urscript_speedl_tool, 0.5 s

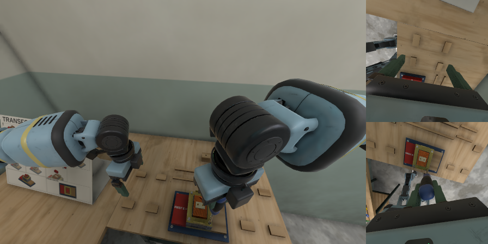R 80 320 126, 1 100 0, 94 -1 34, 29. L -175 432 244, 0 100 0, 15 0 99, 106. Head 0 38. Camera 563, 0 62 79, 100 0 0

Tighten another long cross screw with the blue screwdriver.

speedl(in_tool([-0.001, 0.001, 0.002, -0.01, 0.00, 2.18]), a=5) # right
rq_move(255) # right
speedl(in_tool([0.000, 0.000, 0.000, 0.00, 0.00, 0.00]), a=5) # left
rq_move(9) # left
set_head([0.00, 0.00])
